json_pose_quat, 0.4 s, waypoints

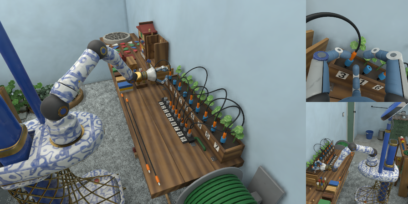R 712 307 150, 100 0 -3, 0 -100 1, 36, tips 0 -24 132, 21 12 133, -26 12 133. Base. Camera 278 -726 750, 24 76 -61, 95 -32 -3
{"arm": {"position": [0.712, 0.307, 0.150], "rotation": [0.004, 0.718, 0.005, 0.696], "gripper": 0.036, "thumb": [0.000, -0.024, 0.132], "index": [0.021, 0.012, 0.133], "middle": [-0.026, 0.012, 0.133]}, "base": [0.000, 0.000, 0.000]}

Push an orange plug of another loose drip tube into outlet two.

{"arm": {"position": [0.643, 0.307, 0.232], "rotation": [0.010, 0.728, 0.026, 0.685], "gripper": 0.032, "thumb": [0.000, -0.024, 0.133], "middle": [-0.020, 0.012, 0.133]}}
